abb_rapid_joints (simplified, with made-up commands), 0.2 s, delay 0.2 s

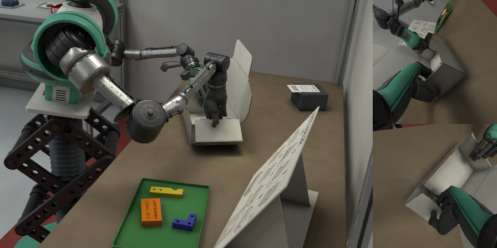R joints 57 30 -51 100 57 -104 -48, 476 -132 77, 17 -54 -83, -11 82 -56, 0, tips 18 34 107, 20 48 107, 6 45 63, -10 43 56, -22 42 51. L joints 15 45 -16 114 80 -60 -67, 461 143 45, 36 -19 -91, -8 97 -23, 7, tips 14 -34 124, 21 -55 122, 5 -57 122, -10 -42 64, -21 -39 60. Torso joints 240. Base. Camera 295 -1463 748, 6 90 -44, 100 -5 4
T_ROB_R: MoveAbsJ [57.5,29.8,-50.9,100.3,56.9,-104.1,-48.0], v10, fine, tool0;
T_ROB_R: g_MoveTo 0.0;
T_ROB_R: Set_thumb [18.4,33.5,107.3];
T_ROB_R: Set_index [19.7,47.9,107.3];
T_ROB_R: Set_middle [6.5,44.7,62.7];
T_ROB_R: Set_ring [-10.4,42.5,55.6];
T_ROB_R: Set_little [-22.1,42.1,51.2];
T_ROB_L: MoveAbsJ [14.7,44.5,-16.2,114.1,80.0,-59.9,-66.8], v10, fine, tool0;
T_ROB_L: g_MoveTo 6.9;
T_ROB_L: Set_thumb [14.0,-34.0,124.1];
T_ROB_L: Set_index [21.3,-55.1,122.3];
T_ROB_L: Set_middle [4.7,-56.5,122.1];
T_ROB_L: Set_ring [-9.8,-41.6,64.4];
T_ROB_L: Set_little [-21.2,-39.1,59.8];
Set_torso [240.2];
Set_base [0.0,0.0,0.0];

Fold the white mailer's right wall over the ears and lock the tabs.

T_ROB_R: MoveAbsJ [57.3,29.5,-47.0,107.9,57.6,-100.1,-44.6], v200, fine, tool0;
T_ROB_R: Set_thumb [18.3,45.4,98.4];
T_ROB_R: Set_index [23.8,33.9,94.4];
T_ROB_R: Set_middle [6.5,44.6,63.0];
T_ROB_R: Set_ring [-10.7,42.7,55.5];
T_ROB_R: Set_little [-21.7,42.1,51.2];
T_ROB_L: MoveAbsJ [14.7,43.7,-17.3,112.1,80.0,-60.1,-67.8], v50, fine, tool0;
T_ROB_L: g_MoveTo 0.0;
T_ROB_L: Set_thumb [16.1,-43.2,121.7];
T_ROB_L: Set_index [21.7,-54.2,121.8];
T_ROB_L: Set_middle [4.7,-54.6,120.8];
T_ROB_L: Set_ring [-9.8,-39.9,66.2];
T_ROB_L: Set_little [-20.6,-39.2,59.1];
Set_torso [239.3];
Set_base [0.0,0.1,0.0];
